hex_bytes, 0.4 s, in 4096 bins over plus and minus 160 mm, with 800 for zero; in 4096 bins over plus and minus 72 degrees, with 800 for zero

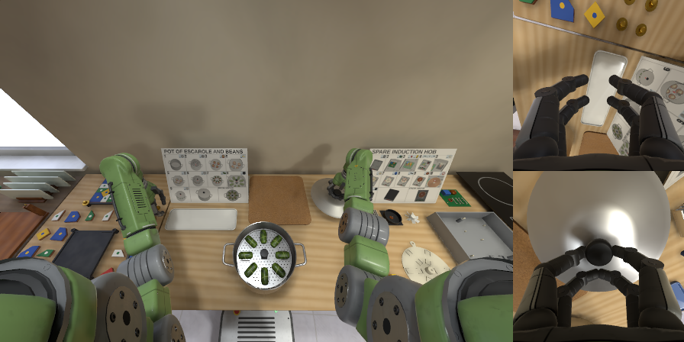R 396 724 464, 0 100 0, 80 0 -59, 32, tips 19 -23 146, 18 25 146, -18 5 140, -18 -5 140. L -406 634 341, 0 100 0, -21 0 98, 29, tips 19 22 146, 18 -23 146, -18 -22 146, -18 22 146. Base. Head 0 49. Camera 825, 0 76 65, 100 0 0

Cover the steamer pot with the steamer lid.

6346A85C580680078FDCA8008008008008008008008008008008008007FC7FD7FE800800800C50800800800800800800800800800800800800800800800800800
